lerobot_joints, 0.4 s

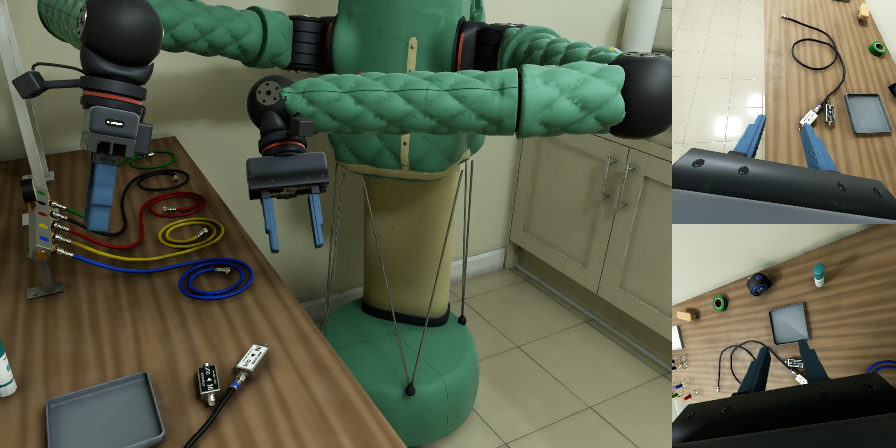R joints 107 29 -98 80 -96 79 97, 987 -121 246, 40 -5 -91, -66 -71 -25, 40. L joints 96 27 -94 109 -125 103 110, 805 42 149, 58 36 -74, 53 -85 0, 50. Torso joints 549. Camera 1457 336 534, -84 -30 -45, -33 94 -1
{"right_j1.pos": 106.7, "right_j2.pos": 28.8, "right_j3.pos": -98.3, "right_j4.pos": 79.7, "right_j5.pos": -96.3, "right_j6.pos": 79.2, "right_j7.pos": 96.9, "right_grip.pos": 36, "left_j1.pos": 96.4, "left_j2.pos": 27.2, "left_j3.pos": -94.0, "left_j4.pos": 109.3, "left_j5.pos": -125.2, "left_j6.pos": 103.5, "left_j7.pos": 109.9, "left_grip.pos": 45, "t1.pos": 549.4}

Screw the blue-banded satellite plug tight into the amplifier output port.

{"right_j1.pos": 106.7, "right_j2.pos": 28.7, "right_j3.pos": -98.3, "right_j4.pos": 79.6, "right_j5.pos": -96.2, "right_j6.pos": 79.2, "right_j7.pos": 96.8, "right_grip.pos": 36, "left_j1.pos": 98.2, "left_j2.pos": 27.8, "left_j3.pos": -94.9, "left_j4.pos": 110.5, "left_j5.pos": -123.2, "left_j6.pos": 103.3, "left_j7.pos": 110.7, "left_grip.pos": 45, "t1.pos": 548.8}
